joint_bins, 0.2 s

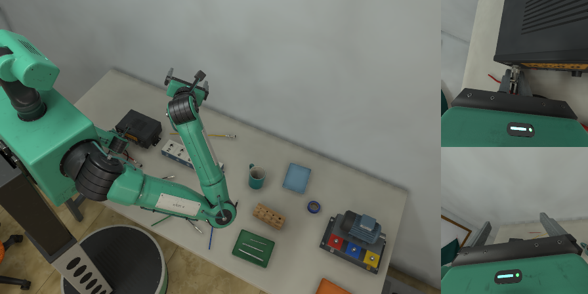R joints 45 38 -4 140 -113 84 41, 495 -183 1518, 71 64 -31, 54 -77 -34, 110. L joints 18 33 -75 91 -11 -98 -108, 416 302 848, 36 68 -64, 19 -73 -66, 17. Torso joints 915. Base. Camera -119 -868 2388, 45 39 -81, 68 -74 2

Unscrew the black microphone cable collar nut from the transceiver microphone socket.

128 128 128 127 128 128 127 255 114 158 144 156 141 195 160 23 128 128 128 128
